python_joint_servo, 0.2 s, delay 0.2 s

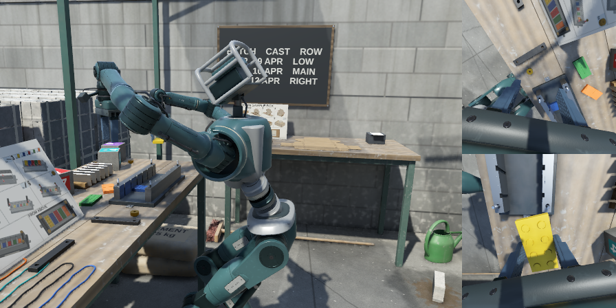R joints 114 51 -94 96 -73 103 -59, 456 -263 180, -1 0 -100, 96 26 -1, 48. L joints 136 52 -104 97 -59 109 -81, 401 267 278, 0 -1 -100, 79 -62 0, 64. Torso joints 257. Base. Camera -211 1309 475, 19 -96 -21, -98 -20 2
right.servo_j([1.987, 0.896, -1.639, 1.678, -1.281, 1.804, -1.030])
right.gripper.move(0.048)
left.servo_j([2.368, 0.903, -1.807, 1.685, -1.025, 1.906, -1.420])
left.gripper.move(0.064)
torso.move(0.257)
base.move(0.000, 0.000, 0.000)

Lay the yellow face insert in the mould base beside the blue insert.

right.servo_j([1.988, 0.897, -1.640, 1.680, -1.284, 1.803, -1.030])
right.gripper.move(0.038)
left.servo_j([2.368, 0.901, -1.807, 1.685, -1.025, 1.907, -1.419])
base.move(-0.022, -0.051, 0.217)
